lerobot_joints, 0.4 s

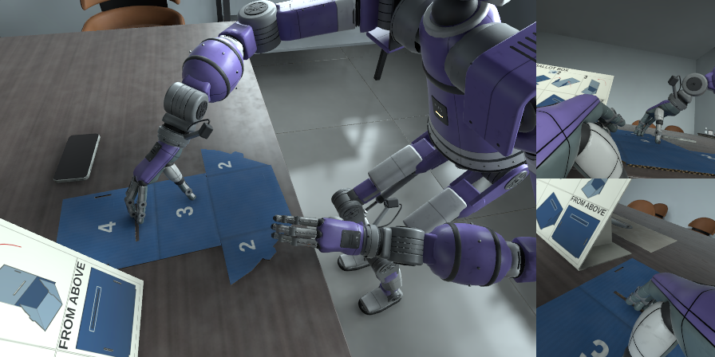R joints 112 26 -90 71 70 -38 43, 684 -18 17, -3 32 -95, 97 25 5, 96, tips 16 -12 123, 21 106 124, 4 106 125, -12 110 120. L joints 9 36 -15 124 56 7 9, 436 106 12, 55 -72 -41, -75 -22 -62, 96, tips 15 12 123, 21 -106 124, 4 -106 125, -13 -107 122. Torso joints 289. Base. Camera 641 477 600, -24 -63 -74, -94 34 2
{"right_j1.pos": 112.1, "right_j2.pos": 26.1, "right_j3.pos": -89.7, "right_j4.pos": 71.1, "right_j5.pos": 70.3, "right_j6.pos": -38.4, "right_j7.pos": 42.8, "right_grip.pos": 100, "right_thumb_x.pos": 15.6, "right_thumb_y.pos": -11.9, "right_thumb_z.pos": 123.2, "right_index_x.pos": 21.1, "right_index_y.pos": 105.7, "right_index_z.pos": 124.2, "right_middle_x.pos": 4.0, "right_middle_y.pos": 106.4, "right_middle_z.pos": 125.3, "right_ring_x.pos": -11.7, "right_ring_y.pos": 110.3, "right_ring_z.pos": 120.3, "left_j1.pos": 9.3, "left_j2.pos": 35.6, "left_j3.pos": -15.2, "left_j4.pos": 123.9, "left_j5.pos": 55.7, "left_j6.pos": 6.6, "left_j7.pos": 9.1, "left_grip.pos": 100, "left_thumb_x.pos": 15.0, "left_thumb_y.pos": 12.0, "left_thumb_z.pos": 123.1, "left_index_x.pos": 21.1, "left_index_y.pos": -105.7, "left_index_z.pos": 124.2, "left_middle_x.pos": 4.0, "left_middle_y.pos": -106.3, "left_middle_z.pos": 125.3, "left_ring_x.pos": -12.5, "left_ring_y.pos": -106.9, "left_ring_z.pos": 121.6, "t1.pos": 288.7, "forward.pos": 0.0, "left.pos": 0.0, "turn_left.pos": 0.0}

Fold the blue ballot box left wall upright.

{"right_j1.pos": 111.1, "right_j2.pos": 32.5, "right_j3.pos": -90.8, "right_j4.pos": 86.9, "right_j5.pos": 59.5, "right_j6.pos": -41.4, "right_j7.pos": 56.8, "right_grip.pos": 100, "right_thumb_x.pos": 14.9, "right_thumb_y.pos": -12.0, "right_thumb_z.pos": 123.1, "right_index_x.pos": 21.1, "right_index_y.pos": 105.6, "right_index_z.pos": 124.3, "right_middle_x.pos": 3.9, "right_middle_y.pos": 106.3, "right_middle_z.pos": 125.3, "right_ring_x.pos": -13.2, "right_ring_y.pos": 103.0, "right_ring_z.pos": 122.3, "left_j1.pos": 9.2, "left_j2.pos": 35.4, "left_j3.pos": -14.9, "left_j4.pos": 124.0, "left_j5.pos": 55.8, "left_j6.pos": 6.2, "left_j7.pos": 9.0, "left_grip.pos": 100, "left_thumb_x.pos": 15.0, "left_thumb_y.pos": 12.0, "left_thumb_z.pos": 123.1, "left_index_x.pos": 21.1, "left_index_y.pos": -105.7, "left_index_z.pos": 124.2, "left_middle_x.pos": 4.0, "left_middle_y.pos": -106.2, "left_middle_z.pos": 125.3, "left_ring_x.pos": -12.5, "left_ring_y.pos": -106.9, "left_ring_z.pos": 121.5, "t1.pos": 288.1, "forward.pos": -0.1, "left.pos": 0.0, "turn_left.pos": 0.0}
